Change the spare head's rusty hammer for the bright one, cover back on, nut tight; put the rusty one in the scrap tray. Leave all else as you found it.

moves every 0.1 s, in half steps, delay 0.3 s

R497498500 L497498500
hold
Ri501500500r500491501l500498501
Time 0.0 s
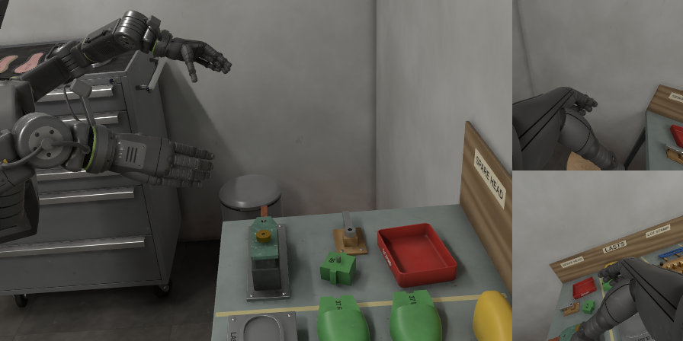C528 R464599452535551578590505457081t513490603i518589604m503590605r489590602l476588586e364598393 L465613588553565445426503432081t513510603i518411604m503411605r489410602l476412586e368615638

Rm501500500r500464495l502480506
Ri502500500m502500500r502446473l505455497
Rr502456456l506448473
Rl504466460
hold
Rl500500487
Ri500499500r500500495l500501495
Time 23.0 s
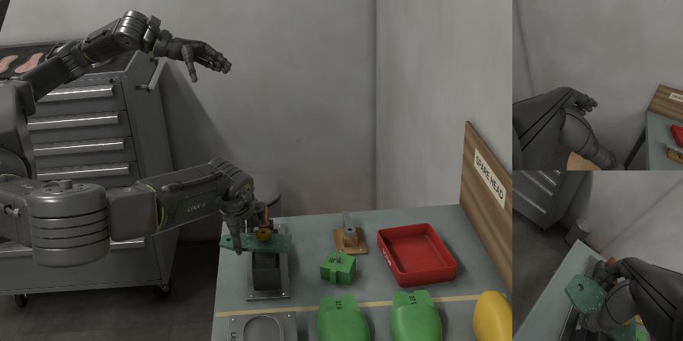C528 R480664489500600500520500598046t513510604i520568605m505568605r492536547l482535543e434599410 L465613588553565445426503432081t513510603i518411604m503411605r489410602l476412586e367615638

R512480533500552500500t500493500i500506500m500506500r500500501l500500501
R515488541500568500500t499495500i500504500m500504500r500498505l501498503
R517496545500576500500t499497500i500502500l500498505e519410571
R517498545500580500500r500499503l500499502e523416584
R515500547501582499500t500501500r500500502l500500501e529442581
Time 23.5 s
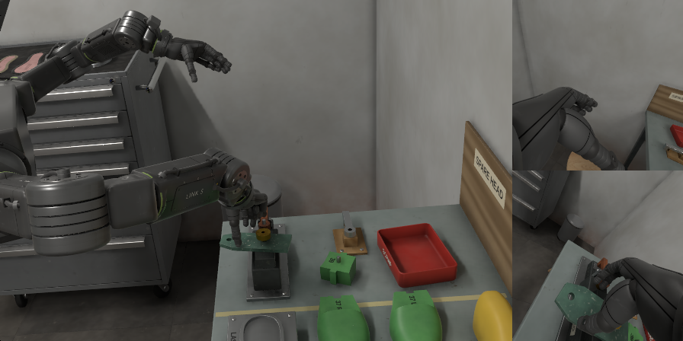C528 R482660492500600500534500594054t513506605i520573605m505572605r492536547l482535543e434595412 L465613588553565445426503432081t513510603i518411604m503411605r489410602l476412586e367615638

R518498547501582499500r500500502l501500501
R519500548503582497500l500500502
R521498547503584497500r500500502e545498582
R521500547503584497500r500500502e546512584
R518500547501582499500l501500501e547524582
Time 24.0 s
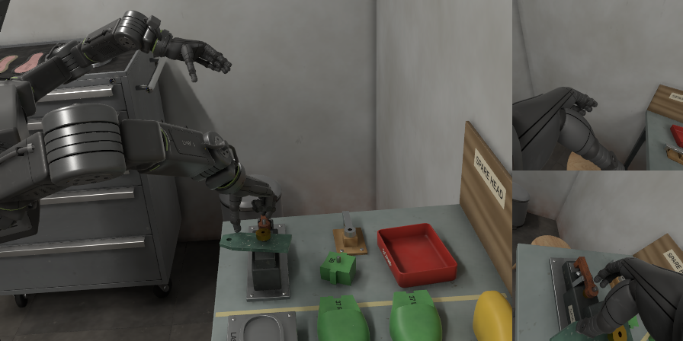C528 R486660502499600499579502561059t513504605i520575605m505575605r492534553l482533547e439580427 L465613589553565445426503432081t513510603i518411604m503411605r489410602l476412586e368615638

R512500538501566499500l501500501e538524570
R505500523501540499500
hold
hold
hold
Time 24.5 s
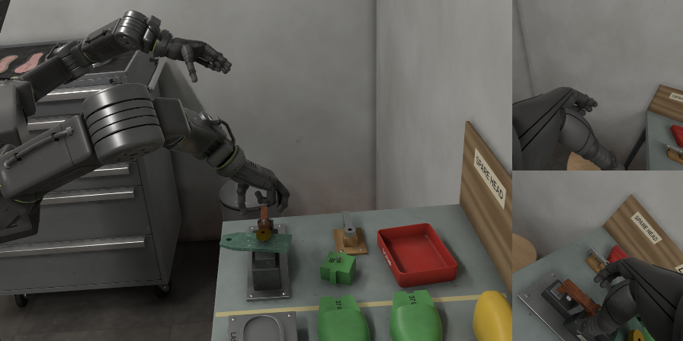C528 R490660512500600500600500507058t513504605i520575605m505575605r492534555l482533549e449582444 L465614589553565445426503432081t513510603i518411604m503411605r489410602l476412586e367615638

hold
hold
hold
R500498497
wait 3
R500506508t500502500i500497500m500497500
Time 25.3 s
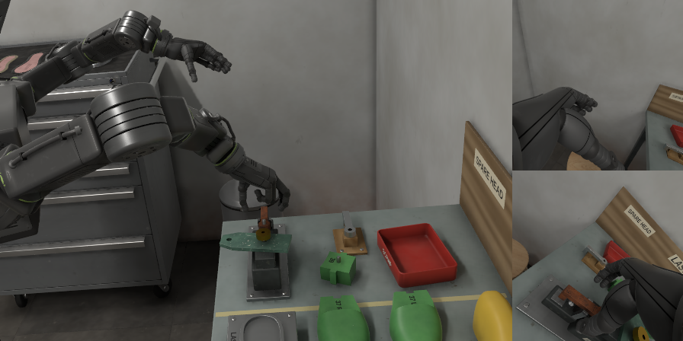C528 R490660513500600500600500499058t513504605i520575605m505575605r492534555l482533550e450582446 L465614589553565445426503432081t513510603i518411604m503411605r489410602l476412586e367615638

R500514520t500508500i500492500m500492500
R498524521t500512500i500488500m500488500
R498526516t500511500i500488500m500488500
R499524507t500511500i500489500m500489500e513520513
R499518501t500508500i500495500m500495500e510518507
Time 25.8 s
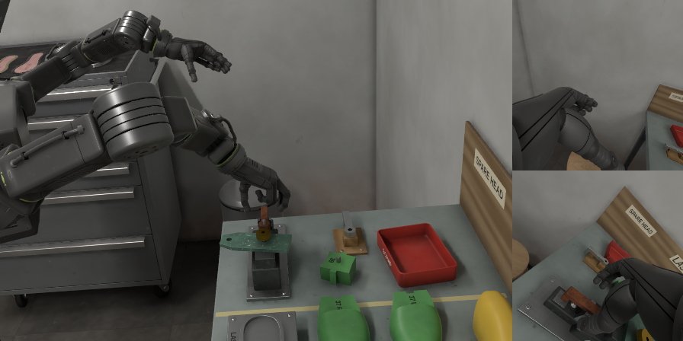C528 R491662514500600500600500499049t513508605i520570605m505570605r492534555l482533550e450583448 L465613588553565445426503432081t513510603i518411604m503411605r489410602l476412586e367615638

Rt500503500i500496500m500496500e507514504
R499504499i500499500m500499500
Rt500509498i500494499m500494499r500500499
Rt500502500i500499500m500499500r499500500
Rt500509498i500496499m500496499r500500499
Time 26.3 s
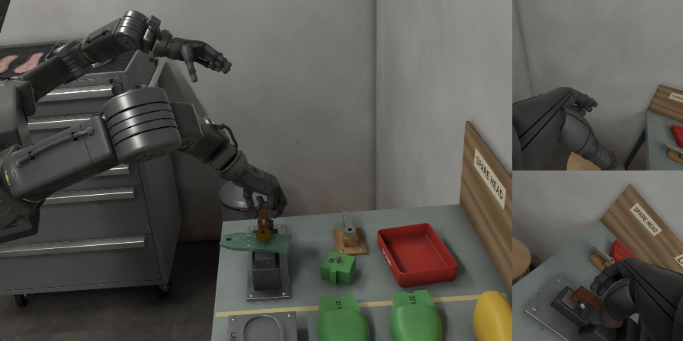C528 R491666516500600500600500499025t513520605i520558605m505558605r492534555l482533550e452586450 L465613589553565445426503432081t513510603i518411604m503411605r489410602l476412586e367615638

Rt500497501i500502501m500502501r500500501
Rt500503500i500496500m500496500
Rt500497501
Ri500494500m500495500
Ri500495500m500496500
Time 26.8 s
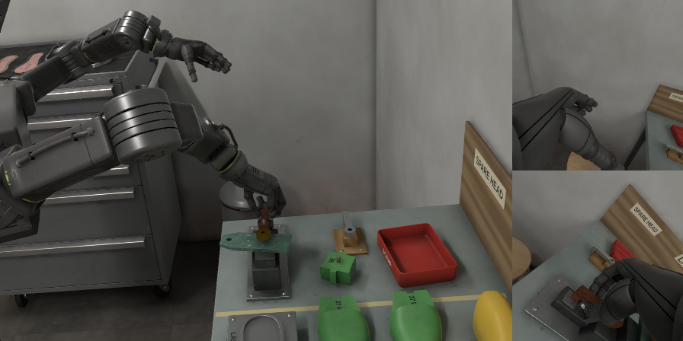C528 R491666516500600500600500499017t513525604i520555605m505555605r492534555l482533550e452586450 L465613589553565445426503432081t513510603i518411604m503411605r489410602l476412586e367615638

Ri500495500m500496500
Ri500494500m500495500
Rt500502500i500498500m500499500
Rt500509498i499496498m500497498r500500499
Rt501517495i498493496m499494496r500500497l500500498
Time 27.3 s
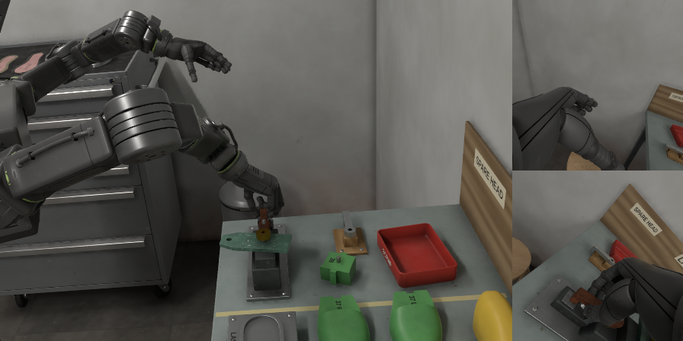C528 R491666516500600500600500499013t513523605i520548606m505549605r492534556l482533550e452586450 L465613589553565445426503432081t513510603i518411604m503411605r489410602l476412586e367615638

Rt502521493i498491496m499491496
Rt502519493i498491496m499492496
Ri498490496m500491495r500500498l501500498
R499496499r500500498
R499490499m500491496r500500498l501500498
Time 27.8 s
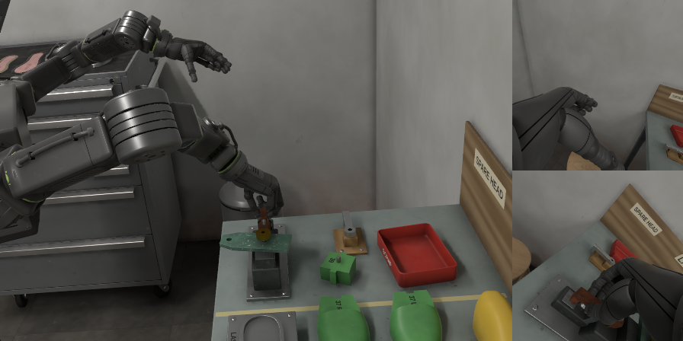C528 R491666516500600500600500499009t512526604i520547605m505548605r492534553l482533548e452586450 L465613589553565445426503432081t513510603i518411604m503411605r489410602l476412586e367615638

R499484499
R497480500t502519494r500500498l500500498
R499478499
R499476499
R499476499r500501498l500501499
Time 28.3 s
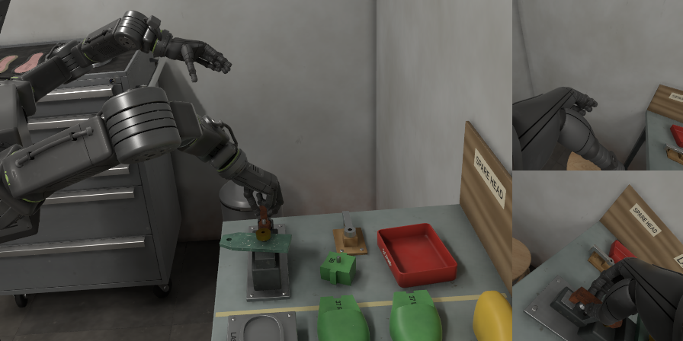C528 R491665516500600500600500499009t512526604i520547605m506548605r492533551l483533546e452585450 L465614589553565445426503432081t513510603i518411604m503411605r489410602l476412586e367615638

R499476499
R499476499
R499476499
R497480500
Rr500501499l500501499
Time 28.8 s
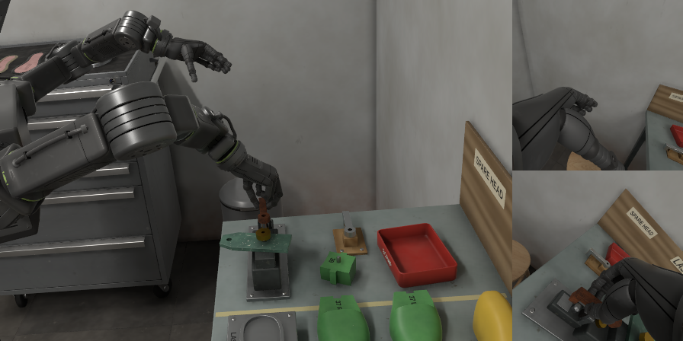C528 R491660516500600500600500499009t512526604i520547605m506548605r492534548l482534544e451583449 L465613589553565445426503432081t513510603i518411604m503411605r489410602l476412586e367615638

hold
R499496499
hold
Rt503519493i498491497r499501499
R500494497
R509478494
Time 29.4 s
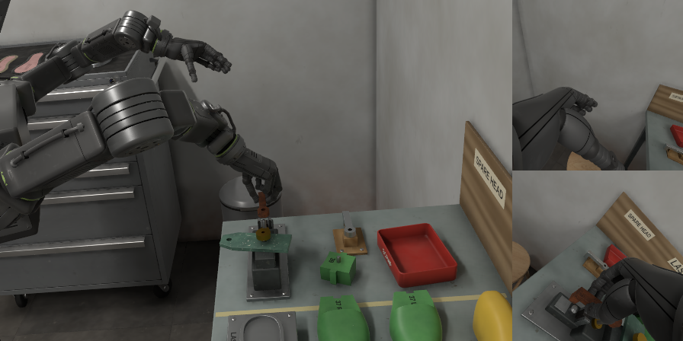C528 R491657516500600500600500500009t512526604i520547605m506548605r492535547l482535543e450582449 L465614589553565445426503432081t513510603i518411604m503411605r489410602l476412586e367615638

R523458492500500497500
R552446482504496490500
R585446472510494482500
R609462463513492476500
R622480459513490473500
